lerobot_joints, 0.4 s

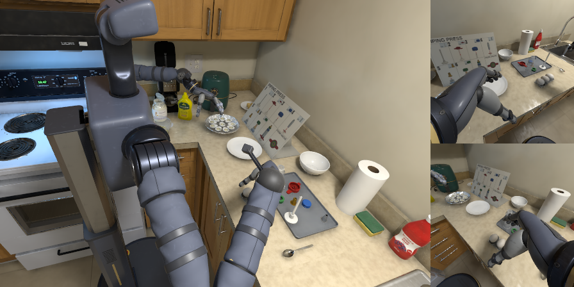R joints -3 67 10 134 86 -59 33, 406 -216 1159, -7 55 -83, 96 26 9, 96, tips 15 -12 123, 21 106 124, 4 106 125, -13 107 122, -28 104 102. L joints 13 79 -14 126 98 -42 27, 440 217 1159, -9 -61 -78, -96 26 -9, 96, tips 15 12 123, 21 -106 124, 4 -106 125, -13 -107 122, -28 -104 102. Torso joints 830. Base. Camera -9 -641 1719, 40 69 -61, 89 -44 9
{"right_j1.pos": -3.3, "right_j2.pos": 66.5, "right_j3.pos": 9.8, "right_j4.pos": 133.8, "right_j5.pos": 85.7, "right_j6.pos": -58.7, "right_j7.pos": 32.7, "right_grip.pos": 100, "right_thumb_x.pos": 15.0, "right_thumb_y.pos": -12.1, "right_thumb_z.pos": 123.1, "right_index_x.pos": 21.1, "right_index_y.pos": 105.7, "right_index_z.pos": 124.2, "right_middle_x.pos": 3.9, "right_middle_y.pos": 106.4, "right_middle_z.pos": 125.3, "right_ring_x.pos": -12.6, "right_ring_y.pos": 106.8, "right_ring_z.pos": 121.6, "right_little_x.pos": -28.2, "right_little_y.pos": 104.4, "right_little_z.pos": 102.2, "left_j1.pos": 12.7, "left_j2.pos": 79.2, "left_j3.pos": -14.3, "left_j4.pos": 125.6, "left_j5.pos": 97.8, "left_j6.pos": -42.0, "left_j7.pos": 27.4, "left_grip.pos": 100, "left_thumb_x.pos": 15.0, "left_thumb_y.pos": 12.0, "left_thumb_z.pos": 123.1, "left_index_x.pos": 21.1, "left_index_y.pos": -105.7, "left_index_z.pos": 124.2, "left_middle_x.pos": 4.0, "left_middle_y.pos": -106.2, "left_middle_z.pos": 125.3, "left_ring_x.pos": -12.6, "left_ring_y.pos": -106.9, "left_ring_z.pos": 121.5, "left_little_x.pos": -28.1, "left_little_y.pos": -104.4, "left_little_z.pos": 102.2, "t1.pos": 830.4, "forward.pos": 0.0, "left.pos": 0.0, "turn_left.pos": 0.0}

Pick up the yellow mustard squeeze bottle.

{"right_j1.pos": -3.4, "right_j2.pos": 66.6, "right_j3.pos": 9.9, "right_j4.pos": 134.0, "right_j5.pos": 85.6, "right_j6.pos": -58.7, "right_j7.pos": 32.9, "right_grip.pos": 100, "right_thumb_x.pos": 14.9, "right_thumb_y.pos": -12.0, "right_thumb_z.pos": 123.1, "right_index_x.pos": 21.1, "right_index_y.pos": 105.6, "right_index_z.pos": 124.3, "right_middle_x.pos": 3.9, "right_middle_y.pos": 106.3, "right_middle_z.pos": 125.3, "right_ring_x.pos": -12.6, "right_ring_y.pos": 106.7, "right_ring_z.pos": 121.6, "right_little_x.pos": -28.1, "right_little_y.pos": 104.3, "right_little_z.pos": 102.2, "left_j1.pos": 12.1, "left_j2.pos": 79.6, "left_j3.pos": -13.9, "left_j4.pos": 125.6, "left_j5.pos": 98.4, "left_j6.pos": -41.6, "left_j7.pos": 27.0, "left_grip.pos": 100, "left_thumb_x.pos": 15.0, "left_thumb_y.pos": 11.9, "left_thumb_z.pos": 123.1, "left_index_x.pos": 21.1, "left_index_y.pos": -105.6, "left_index_z.pos": 124.2, "left_middle_x.pos": 4.0, "left_middle_y.pos": -106.2, "left_middle_z.pos": 125.3, "left_ring_x.pos": -12.6, "left_ring_y.pos": -106.9, "left_ring_z.pos": 121.5, "left_little_x.pos": -28.1, "left_little_y.pos": -104.4, "left_little_z.pos": 102.2, "t1.pos": 830.4, "forward.pos": 0.1, "left.pos": 0.0, "turn_left.pos": 10.2}
